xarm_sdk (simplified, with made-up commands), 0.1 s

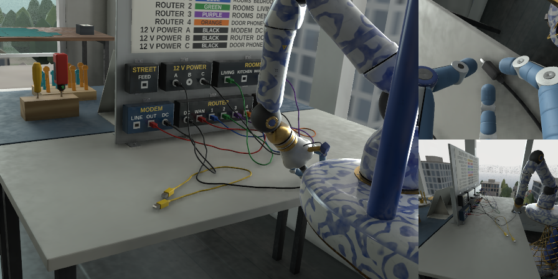R 309 -8 831, -3 -72 -70, 0 70 -72, 30, tips 0 -23 146, 20 11 147, -20 12 146. Base. Camera -618 801 1315, 84 -43 -32, -43 -90 7
arm.set_servo_cartesian([308.6, -7.5, 830.7, -134.2, -1.2, 178.5])
arm.set_gripper_position(177)
arm.move_thumb(0.0, -22.7, 146.5)
arm.move_index(19.6, 11.4, 146.7)
arm.move_middle(-19.8, 11.5, 146.1)
base.move(0.0, 0.0, 0.0)

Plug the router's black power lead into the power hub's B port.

arm.set_servo_cartesian([310.5, -8.1, 822.7, -134.3, -1.0, 178.7])
arm.set_gripper_position(176)
arm.move_thumb(0.0, -22.0, 146.8)
arm.move_index(20.4, 11.7, 146.3)
arm.move_middle(-19.7, 11.5, 146.1)
base.move(0.1, 0.0, 0.0)
